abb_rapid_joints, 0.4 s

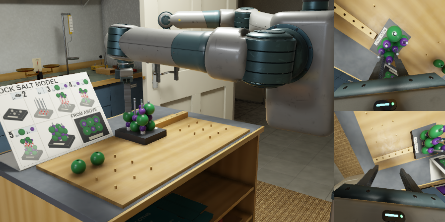R joints 100 30 -98 67 -81 90 -119, 750 -260 215, 0 0 -100, 42 91 0, 80. L joints 93 4 -99 54 -82 85 -86, 747 -2 136, 0 0 -100, -70 72 0, 35. Torso joints 750. Base. Camera -219 942 502, 61 -75 -27, -78 -63 -2
T_ROB_R: MoveAbsJ [100.0,30.5,-98.0,66.6,-81.1,90.5,-119.3], vmax, fine, tool0;
T_ROB_R: g_MoveTo 80.0;
T_ROB_L: MoveAbsJ [93.3,3.6,-99.2,53.9,-82.3,84.6,-85.9], vmax, fine, tool0;
T_ROB_L: g_MoveTo 35.4;
Set_torso [750.0];
Set_base [0.0,0.0,0.0];

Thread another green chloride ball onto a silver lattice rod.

T_ROB_R: MoveAbsJ [100.1,30.5,-98.0,66.7,-81.1,90.5,-119.2], vmax, fine, tool0;
T_ROB_L: MoveAbsJ [96.6,4.6,-97.9,55.2,-80.7,87.7,-85.7], vmax, fine, tool0;
